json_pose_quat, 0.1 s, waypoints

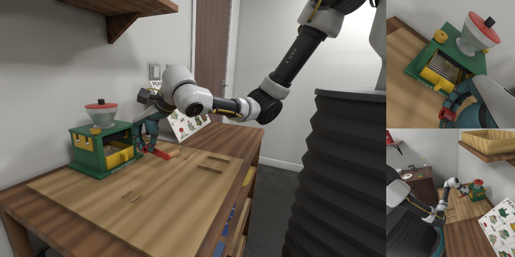R 404 -454 86, 1 -2 -100, 42 -91 2, 15, tips 16 31 124, 24 60 125, 7 62 125, -10 43 56, -22 41 51. Base. Camera 572 45 303, -53 -79 -29, -83 55 2
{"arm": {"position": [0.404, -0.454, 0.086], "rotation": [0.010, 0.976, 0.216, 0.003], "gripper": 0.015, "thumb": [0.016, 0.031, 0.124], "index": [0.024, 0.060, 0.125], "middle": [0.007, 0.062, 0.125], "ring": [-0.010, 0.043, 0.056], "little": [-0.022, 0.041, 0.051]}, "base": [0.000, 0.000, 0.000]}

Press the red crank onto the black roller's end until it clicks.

{"arm": {"position": [0.390, -0.453, 0.131], "rotation": [0.058, 0.975, 0.216, 0.007], "gripper": 0.001, "thumb": [0.018, 0.061, 0.112], "index": [0.021, 0.046, 0.120], "middle": [0.006, 0.050, 0.120], "ring": [-0.011, 0.043, 0.056], "little": [-0.021, 0.041, 0.051]}}
